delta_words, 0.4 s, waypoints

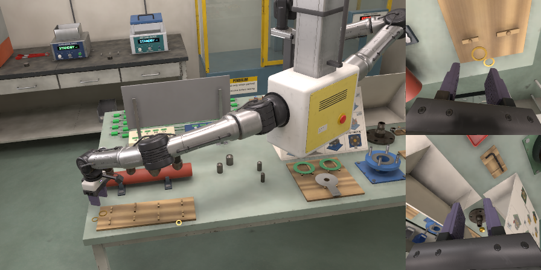R 514 735 1839, 0 100 0, 35 0 94, 34. L -463 967 1231, 0 100 0, -29 1 -96, 44. Base. Camera 1045, -3 50 87, 100 6 0

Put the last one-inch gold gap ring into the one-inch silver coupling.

R away 1 ccw 1 L left 5 down 9 near 10 ccw 2 B499500500
